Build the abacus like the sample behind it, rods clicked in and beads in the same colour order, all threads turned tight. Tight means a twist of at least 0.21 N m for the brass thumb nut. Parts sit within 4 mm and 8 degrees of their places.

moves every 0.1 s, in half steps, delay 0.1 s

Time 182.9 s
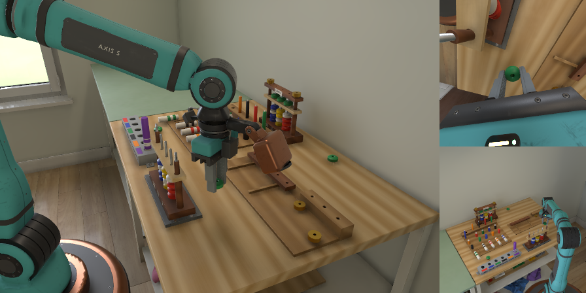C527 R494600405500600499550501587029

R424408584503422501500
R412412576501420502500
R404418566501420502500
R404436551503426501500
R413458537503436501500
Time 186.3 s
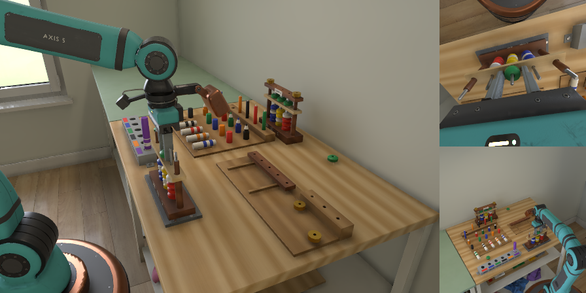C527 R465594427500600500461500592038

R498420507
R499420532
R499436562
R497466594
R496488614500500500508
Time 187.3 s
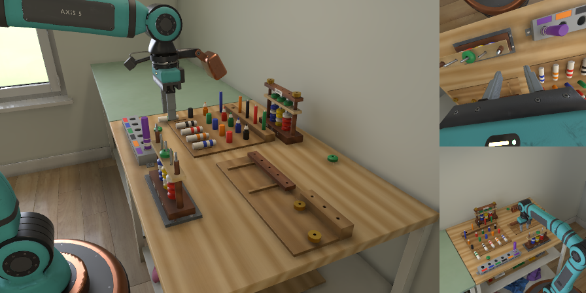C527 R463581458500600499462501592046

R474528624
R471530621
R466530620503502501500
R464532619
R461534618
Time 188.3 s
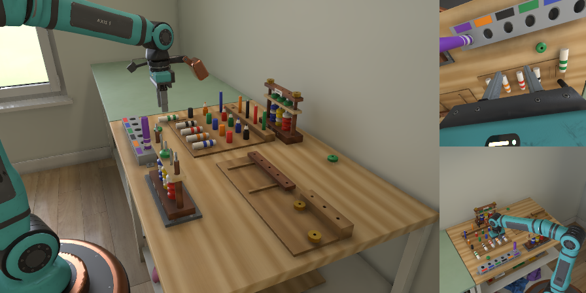C527 R448596512500600499462501593046

R455568588
R465570563502502499500
R476566540
R487552517
R495534504
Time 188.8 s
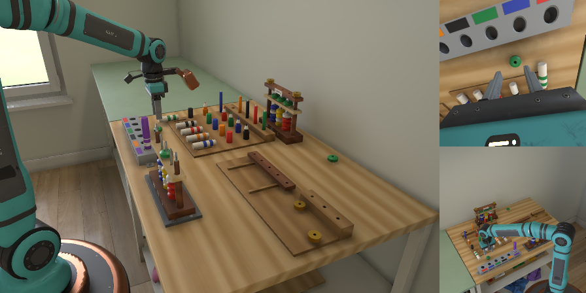C527 R440611530501600499463501593046

R500516500
hold
R499500498
hold
hold
hold
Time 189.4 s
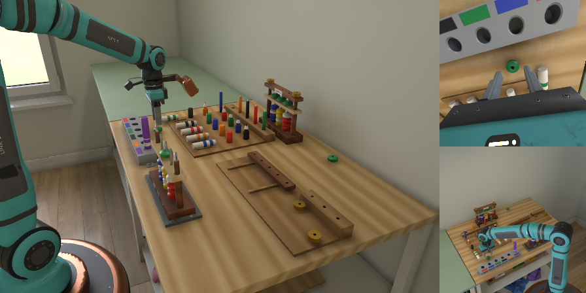C527 R439615531500600500463500593046

hold
R501498497
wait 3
R501508497
R501518497
R501530497
R499534498
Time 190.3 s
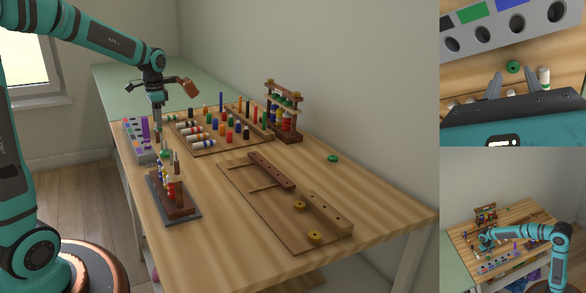C527 R439618531500600500463500593046

R499532498
R499526498
R499516498
R499508498
hold
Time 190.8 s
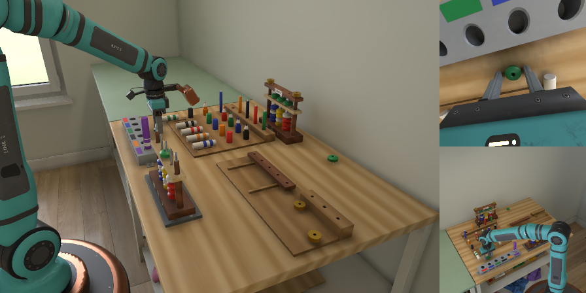C527 R439624531500600500463500593046

hold
R499496498500500500460
R499496498500500500460
R499498498500500500462
R499498498
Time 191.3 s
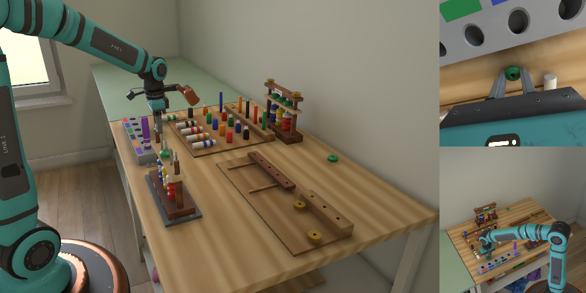C527 R439624531500600500463500593029

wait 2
R499486498
R501470496
R504440486
R505418471
R509406448
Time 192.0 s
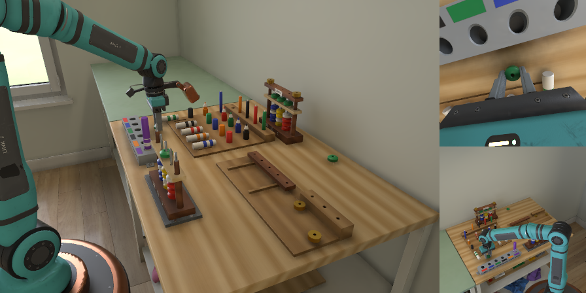C527 R440620530500600500463500593029

R513406430
R518414413
R520422402
R522432395500498500500
R523438390
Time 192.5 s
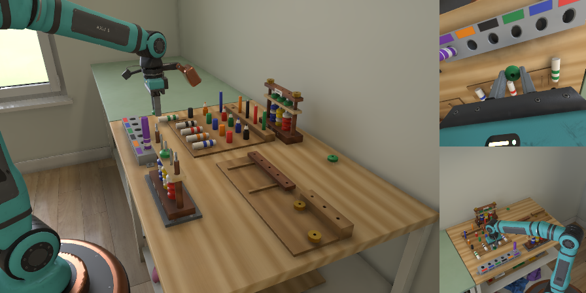C527 R443600515500600500463500593029

R523444390
R524448388
R523452386
R524454383
R524456383497498499500
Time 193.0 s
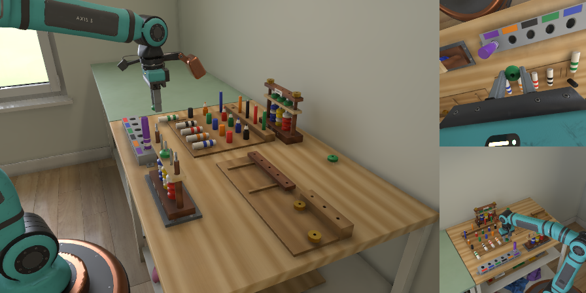C527 R449588490500600501463499593029

R524458383
R524458383
R524460383
R524462383498498501500
R524468381
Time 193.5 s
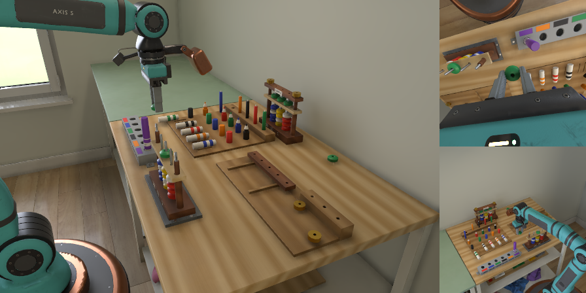C527 R454578464500600501462499592029

R524482383
R523496390
R519520415
R512538445
R505542473
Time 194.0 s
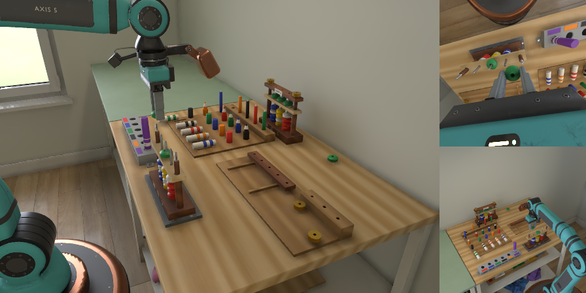C527 R459576440499600501461499592029

R500532489
hold
R499506498
hold
hold
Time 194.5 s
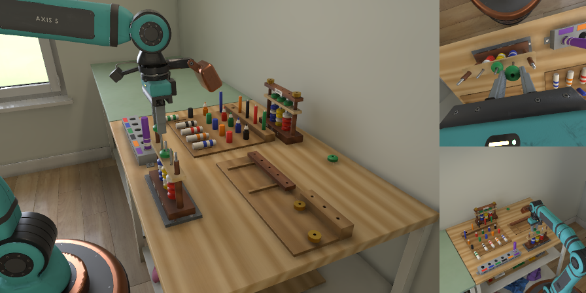C527 R460582436500600500461500592029

hold
hold
hold
R498498501
R496498501
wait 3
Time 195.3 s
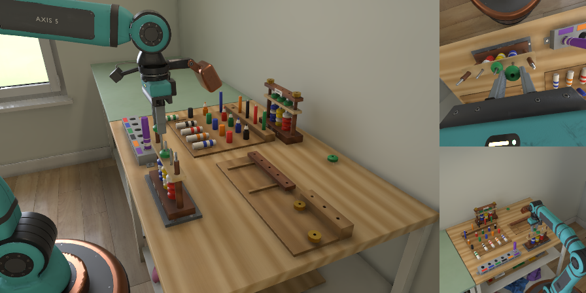C527 R460582437500600500461500592029

R500502500
R501508502
R500512500
R498512501
R497514499
R497516499
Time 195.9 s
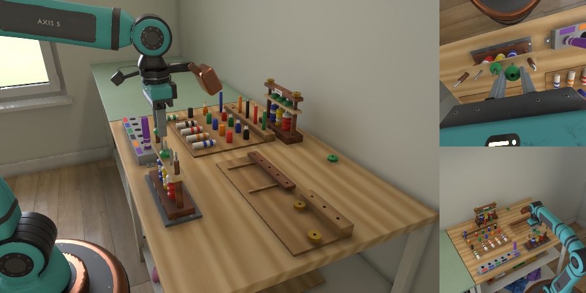C527 R460585437500600500461500592029

R499520498
R497520499
R498522501
R498520501
R497518499
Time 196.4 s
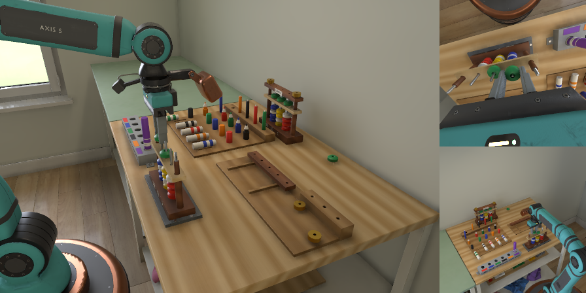C527 R460589437500600500461500592029

R497512499500500500510
R497506499500500500509
hold
hold
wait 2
R500486500
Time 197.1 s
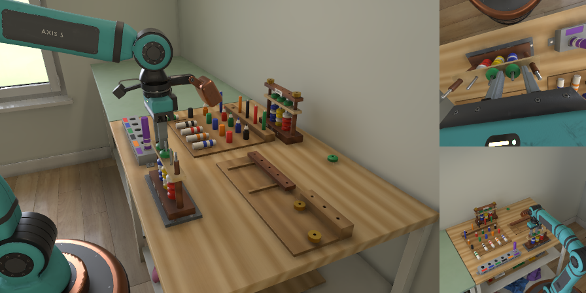C527 R460592437499600500461500592038

R503472501
R521456505499508498500
R542454511500516500500
R581468520500530500500
R612490528500540500500
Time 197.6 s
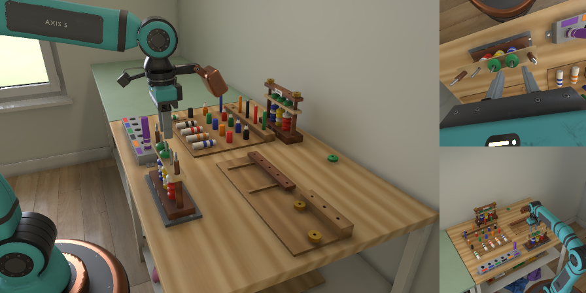C527 R465585438500600500467500594038

R633508535500548500500
R640518537500550500540
R640522537500550500540
R640524537499550498540
R640524537499550498520
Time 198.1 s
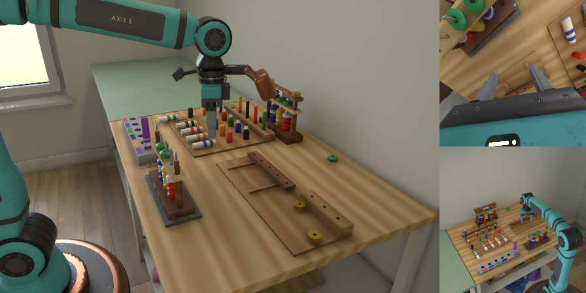C527 R496587446499600500504500600078

R640524537501550497500
R639524538501550497500
R639524538499550498500
R641522539499550498500
R641524539500550500500
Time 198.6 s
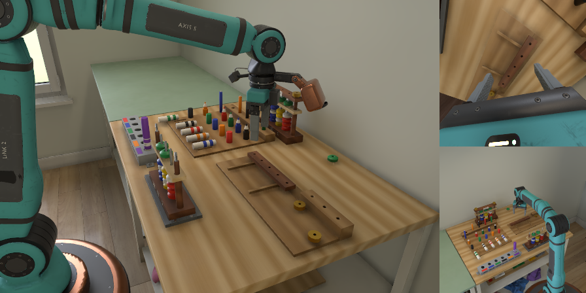C527 R528593455500600500542500591087

R640522537500552500500
R639524538500552500500
R639524538499550498500
R637530539501548497500
R622542533499544498500
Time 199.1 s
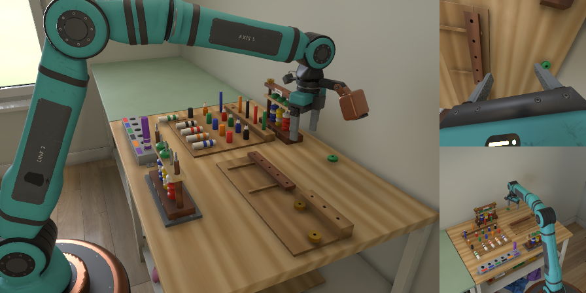C527 R560599464499600500575501567087

R603556527499538498500
R571564520499526498500
R540562511501514497500
R515548505502506499500
R503530501
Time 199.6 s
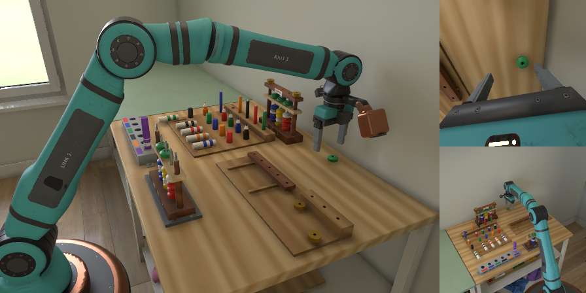C527 R579612469500600500588500548087

R498514501
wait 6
R496496501
hold
hold
hold
R499508498
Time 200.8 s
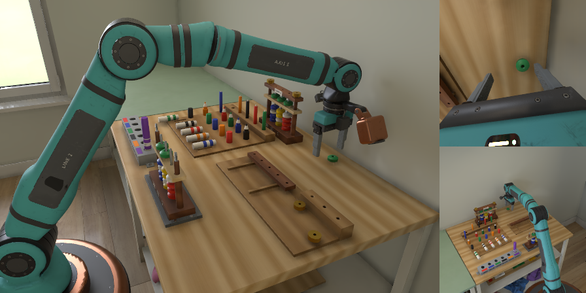C527 R579616469500600500588500547087

R499518496
R499530496
R497534499
R498532501
R498524501
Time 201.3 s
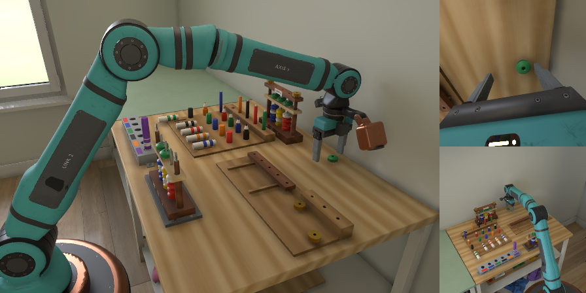C527 R579620468500600500588500547087

R498514501
R496506501
hold
hold
R497496499499500498460
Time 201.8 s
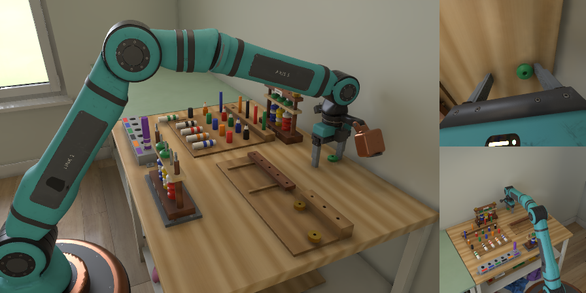C527 R579625468500600500588500547087

R497496499499500498460
R498496501500500500460
R498496501500500500460
R498498501500500500465
hold
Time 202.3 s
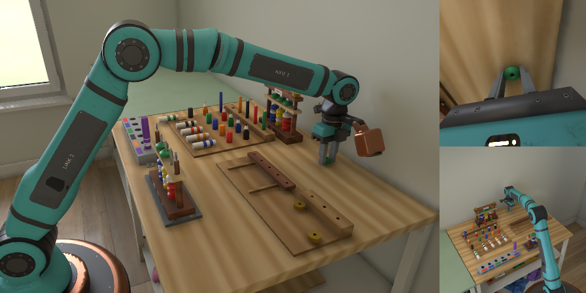C527 R579624468500600500588500547031

hold
R498498501
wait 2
R498486501
R496468499
R482440491500494500500
R462420484500486500500
R429412468500474500500
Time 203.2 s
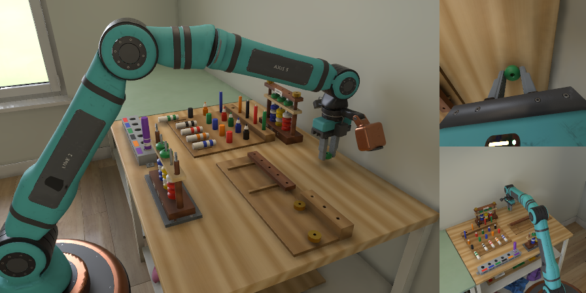C527 R577618467500600500587500549030

R400418457500464500500
R379430445500456500500
R371442442500452500500
R370450440500450500500
R369452440498450501500
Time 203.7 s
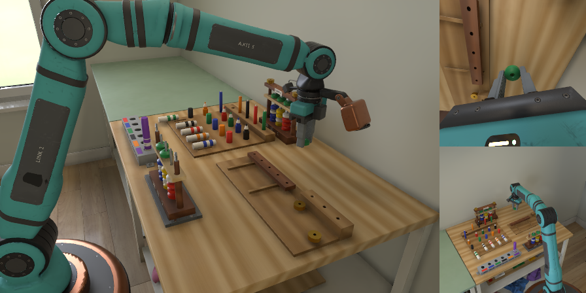C527 R554603457500600501568499573030

R369452440498450501500
R367450441498450501500
R369450440500450500500
R368450439500450500500
R369452440500450500500
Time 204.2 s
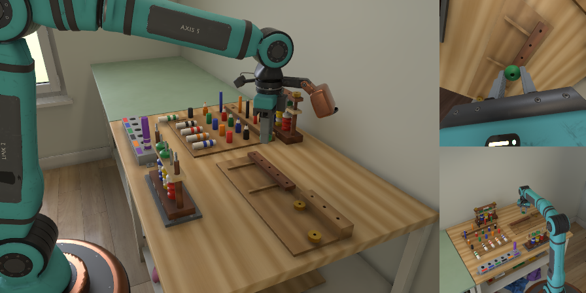C527 R525592443500600500534500594030

R369452440500450500500
R367452441501450502500
R367450441499450503500
R369452440498452501500
R370454440498452501500
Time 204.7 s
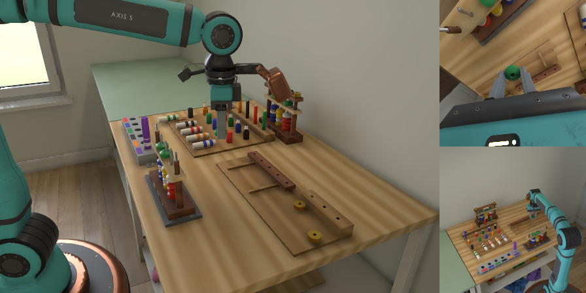C527 R495582429500600500495500600030

R376464444500454500500
R388478448500458500500
R414504460500468500500
R442524474499478503500
R472532487
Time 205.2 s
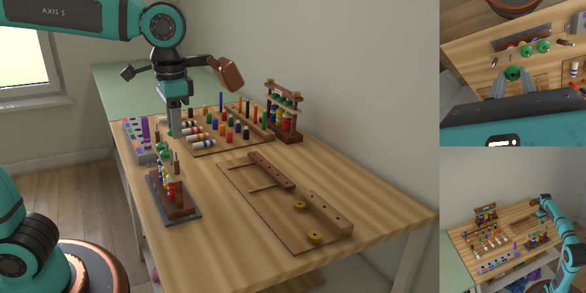C527 R471577418501600500464500593030

R487526494
R495514498
R497504499
hold
hold
hold
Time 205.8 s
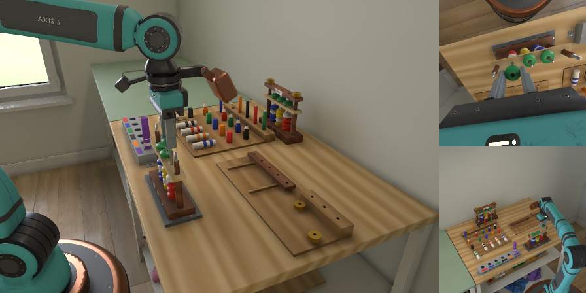C527 R469582417499600500461500592030

hold
hold
R499500498
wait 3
R500502500
R501506502
R501510502
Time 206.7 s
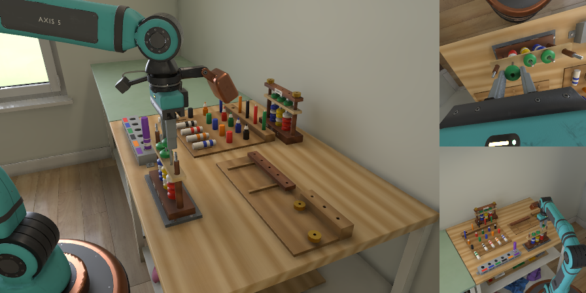C527 R469583417499600500461500592030

R498512501
R497514499
R497518499
R497520499
R498522501
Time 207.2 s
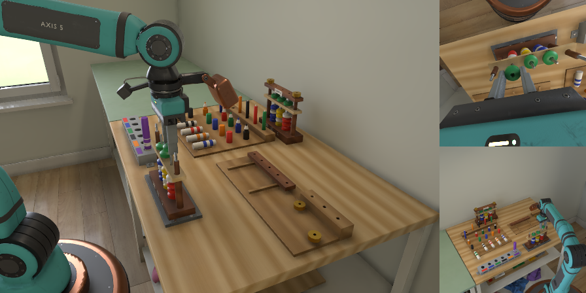C527 R469586417499600500461500592030

R498520501
R500520500
R497518499
R497514499502500499509
hold
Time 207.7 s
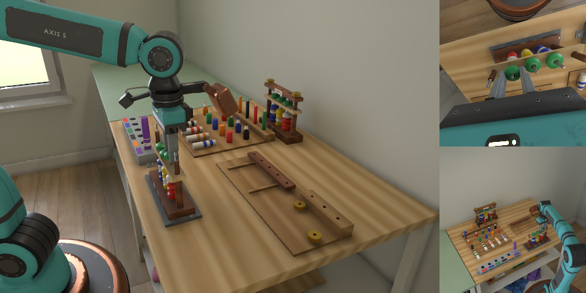C527 R469591417499600500461500592029

hold
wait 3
R500484500
R503470501499496498500
R519454510499484498500
R540450524500468500500
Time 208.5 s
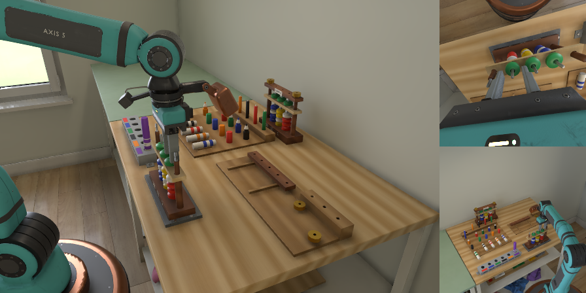C527 R470590417500600501461499592038

R577466543500444500500
R607488557500424500500
R624512569500410500500
R632526572500406500511
R630534573500406500500
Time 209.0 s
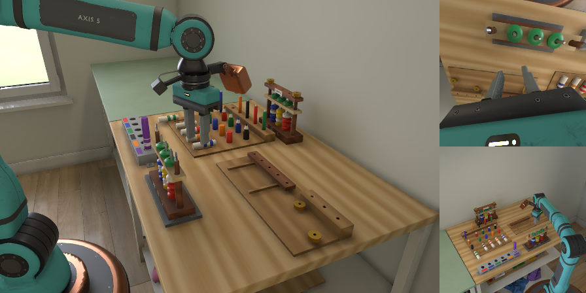C527 R487584427500600500425500566038

R629540571502406499500
R627544572502406499500
R624548569502410499500
R614558564500418500500
R598568554500430500500
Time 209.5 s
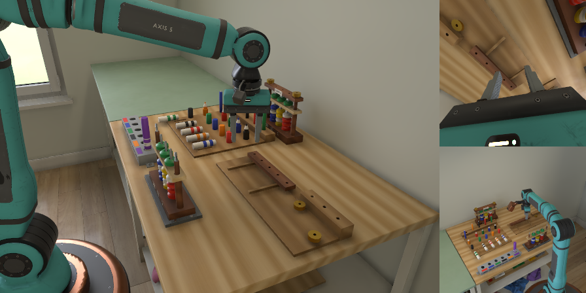C527 R517594443500600500400500498049

R566572538500450500500
R540568524502470499500
R514552510501486497500
R503534503
R498516501
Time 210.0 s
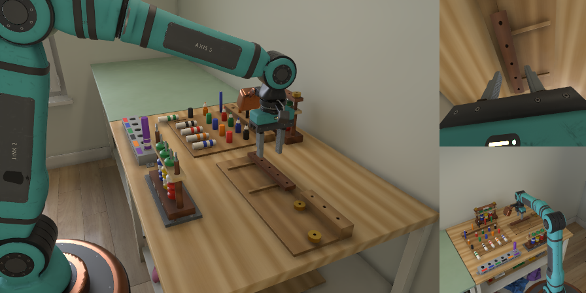C527 R532609451499600500408499461049

hold
hold
hold
R498510501
R498522501
R498536501
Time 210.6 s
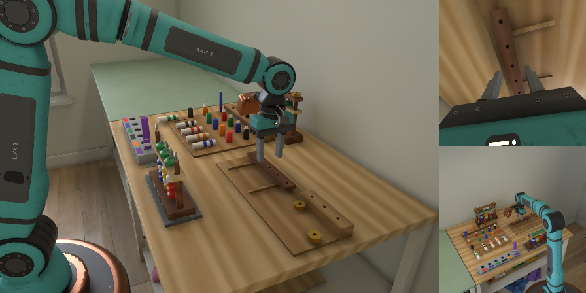C527 R532612451500600500408500461049

R498540501
R496536501
R498528501
R498518501
hold
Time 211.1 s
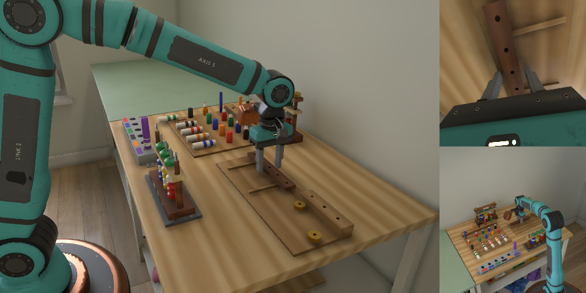C527 R532620451500600500408500461049

hold
hold
R498498501500500500460
R498498501500500500460
R498498501500500500460
R497498499500500500469
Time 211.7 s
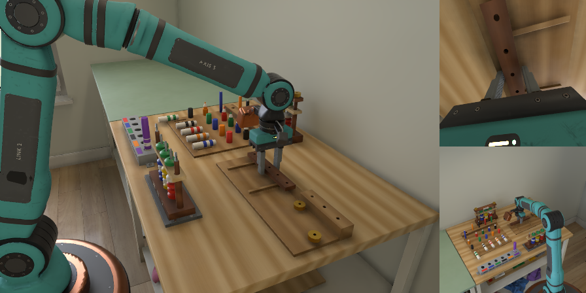C527 R532622451500600500408500461032

hold
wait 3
R496484501
R494466500
R479434495
R459412487
